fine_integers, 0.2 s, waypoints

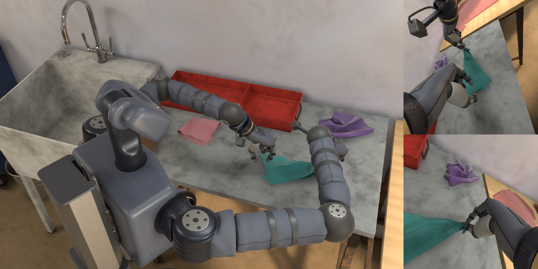R 664 -168 75, -2 0 -100, 100 4 -2, 0, tips 17 40 123, 19 53 124, 6 45 63, -10 43 56, -22 42 51. L 503 -21 95, -1 1 -100, -79 61 2, 13, tips 15 -26 124, 16 -66 125, 6 -43 74, -10 -40 66, -21 -39 60. Base. Camera -229 -694 1141, 43 59 -68, 77 -63 -6
66410,-16789,7515,-21691,-22521,210,0,1660,3997,12306,1855,5342,12422,636,4506,6260,-994,4320,5575,-2181,4189,5111,50342,-2123,9464,13820,-28133,-263,1300,1511,-2637,12382,1560,-6551,12495,642,-4324,7393,-988,-4005,6557,-2147,-3902,5961,0,0,0

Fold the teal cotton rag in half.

66409,-16783,7520,-21689,-22519,210,0,1755,5576,11683,1910,3889,11794,634,4513,6259,-1005,4347,5550,-2126,4153,5108,50829,-3900,8281,14287,-27912,-137,1490,1506,-2568,12422,1455,-6805,12555,640,-4422,7439,-992,-4010,6543,-2130,-3910,5970,0,0,3
